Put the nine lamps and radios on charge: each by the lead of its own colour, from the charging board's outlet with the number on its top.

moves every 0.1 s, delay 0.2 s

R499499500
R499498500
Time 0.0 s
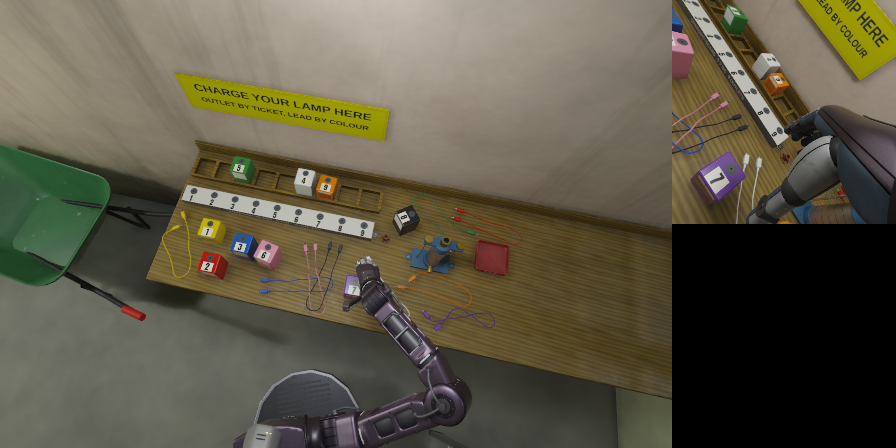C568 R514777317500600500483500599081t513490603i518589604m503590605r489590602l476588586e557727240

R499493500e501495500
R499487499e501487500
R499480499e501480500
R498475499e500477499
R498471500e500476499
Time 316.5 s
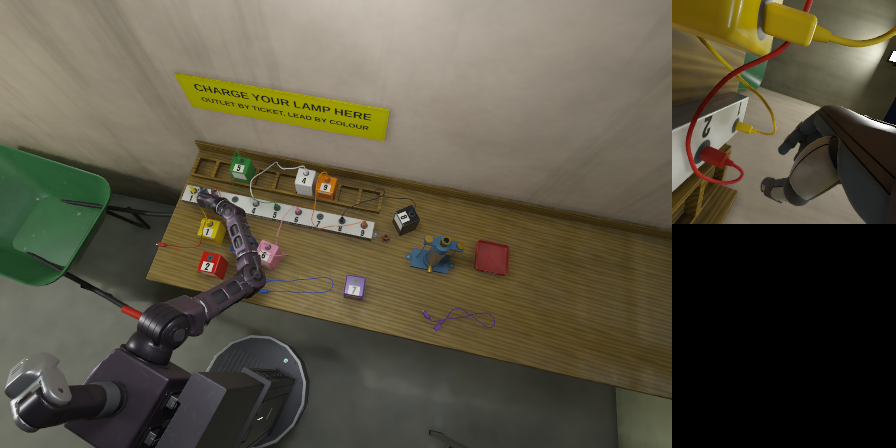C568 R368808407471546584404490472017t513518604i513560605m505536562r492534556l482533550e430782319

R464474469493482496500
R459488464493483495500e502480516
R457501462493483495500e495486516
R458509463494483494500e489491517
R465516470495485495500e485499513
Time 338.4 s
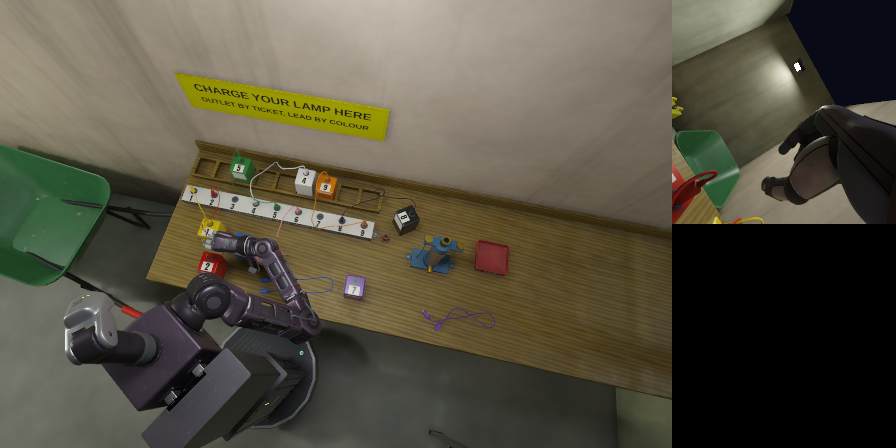C568 R391790349433567533426435481017t513519604i513560605m505536562r492534555l482533550e470784286

R494501496505496492500
hold
hold
R498500500500500499500
R498500500 B497499503
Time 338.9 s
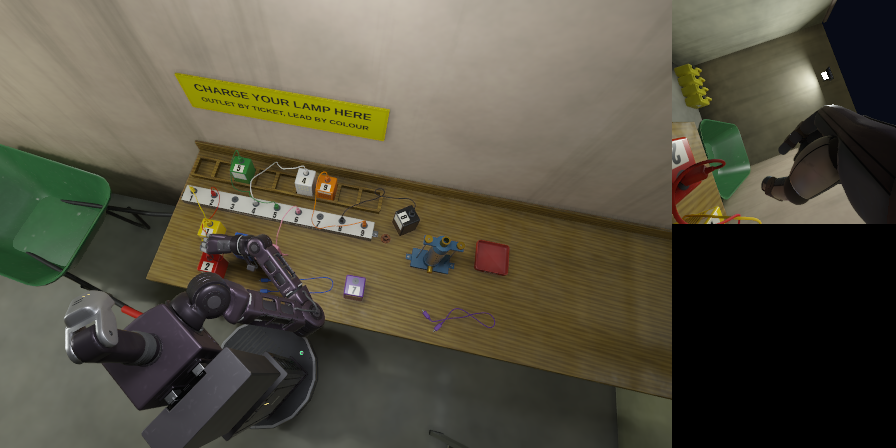C568 R389791348439570536421446471017t513519604i513560605m505536562r492534555l482533550e472783289

B491496510
B481492520
B471487530
B462483539
B454479548
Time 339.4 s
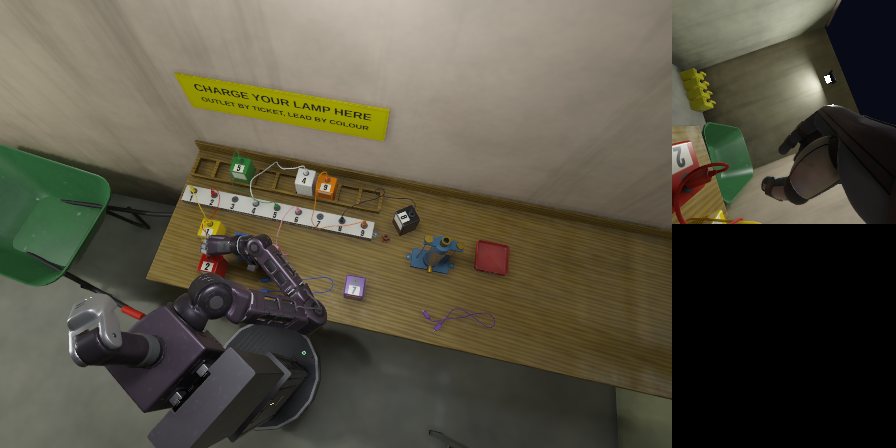C568 R391791345438571533422447467017t513519604i513560605m505536562r492534555l482533550e478782291

B448476555
B443473561
B440472564
B438470566
B438470566
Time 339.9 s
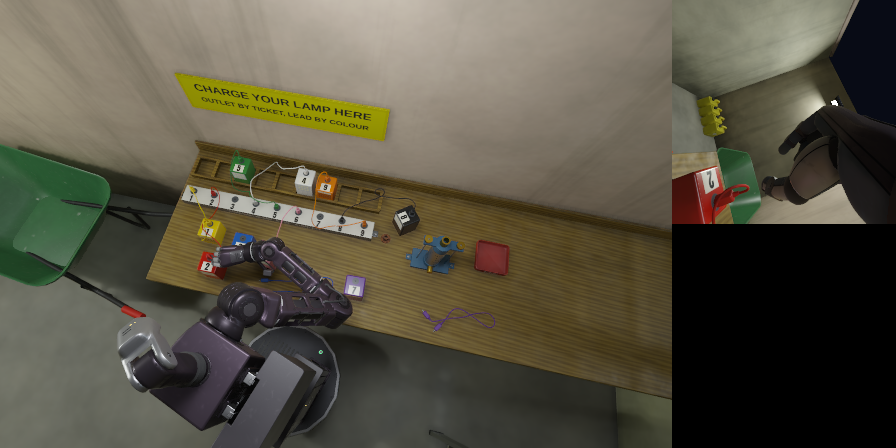C568 R404791332432571518432447450017t513519604i513560605m505536562r492534555l482533550e498782298

B439471565
B440471565
B445474560
B450476554
B456480546
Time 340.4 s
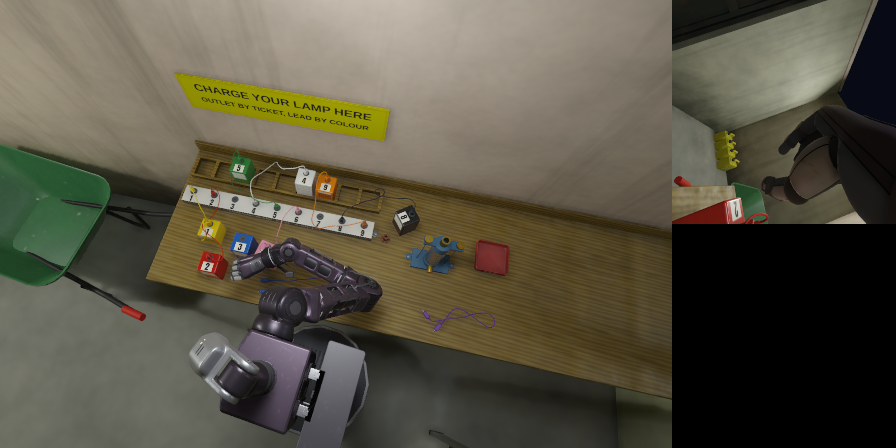C568 R418791323429571503444446437017t513519604i513560605m505536562r492534555l482533550e519782311

B464484538
B473488529
B481492520
B491496509
hold
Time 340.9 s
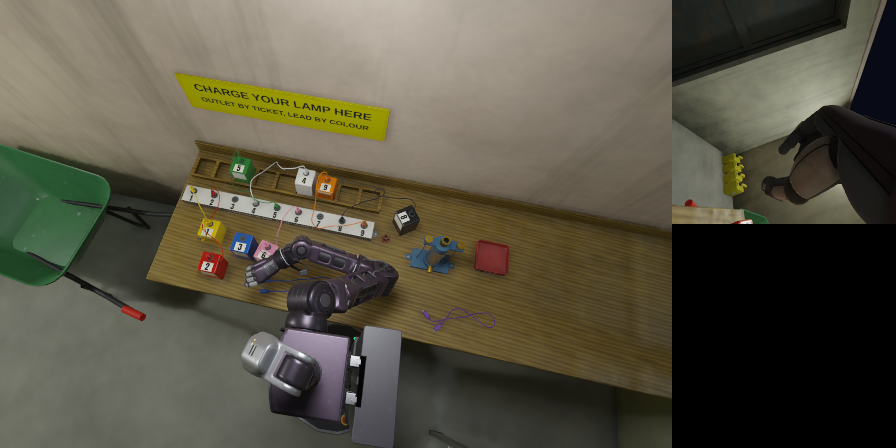C568 R428791320429571494452446430017t513519604i513560605m505536562r492534555l482533550e529783320

hold
hold
hold
hold
hold
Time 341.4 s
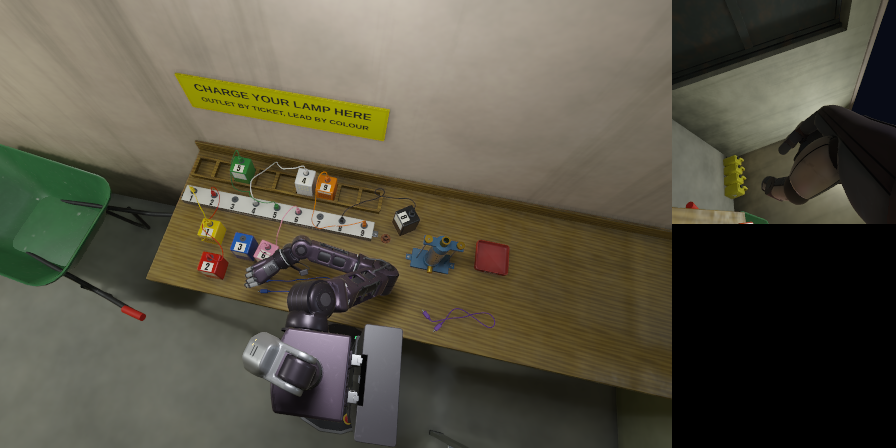C568 R427791319430571494452447430017t513519604i513560605m505536562r492534555l482533550e529782320

hold
hold
R499507499503498499500
R500516500507495499500
R500526500511492499500
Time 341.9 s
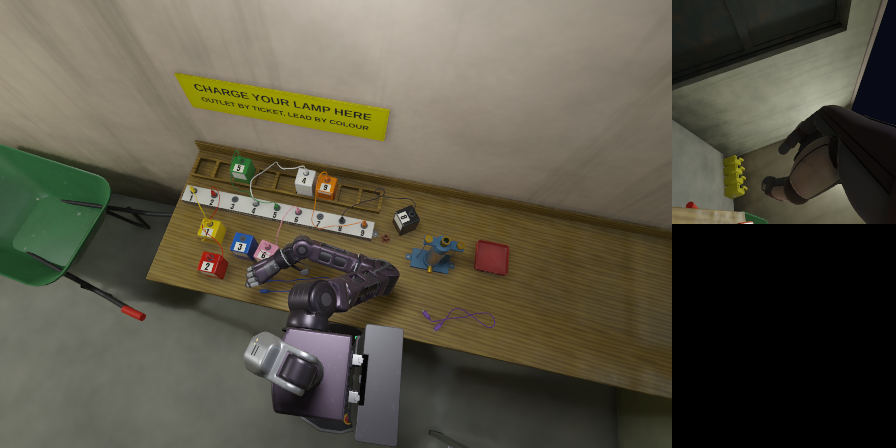C568 R428793319430571494453448428017t513519604i513560605m505536562r492534555l482533550e529782321

R500532500513490499500
R500534500514489499500
R501534501515489500500
R501534500515489500500
R501534500514489501500
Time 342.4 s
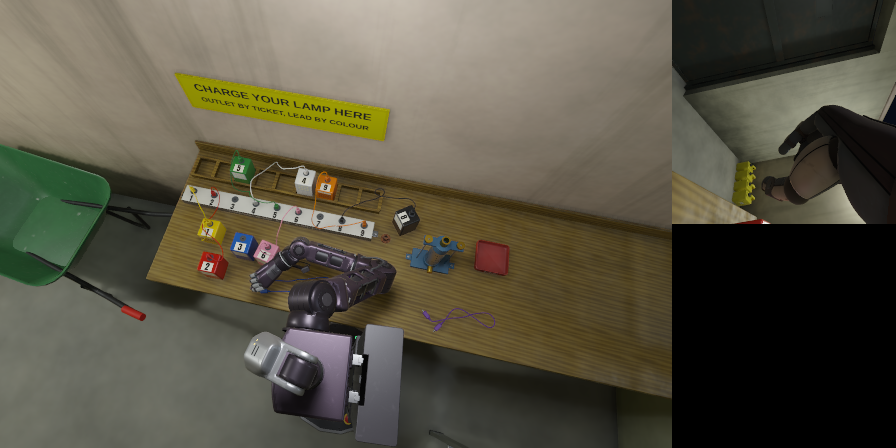C568 R428807320430572498466464413017t513519604i513560605m505536562r492534555l482533550e527784322

R501533500514488502500
R501533501514488502500
R501533501513488503500
R501533501513489504500
R501531500512489504500
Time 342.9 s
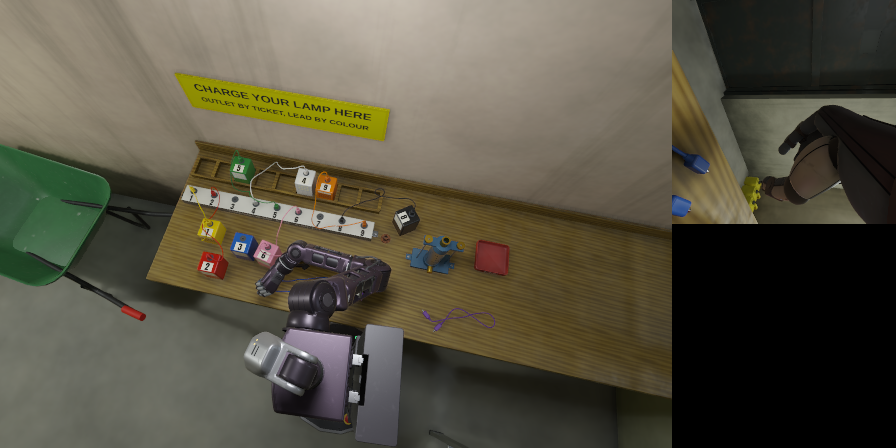C568 R429824321427569501485485402017t513519604i513560605m505536562r492534555l482533550e523786323

R501527500510491503500
R501523500507493502500
R500519500504496501500
R500511499
R499504499501500500500
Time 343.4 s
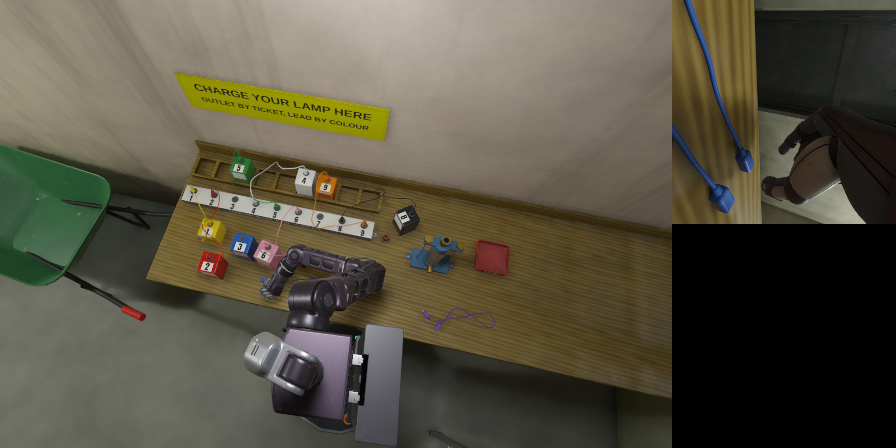C568 R430837321424564500500499400017t513519604i513560605m505536562r492534555l482533550e520789323

hold
hold
hold
R498504500500498500500
R497509500500497500500
R496514500500496500500
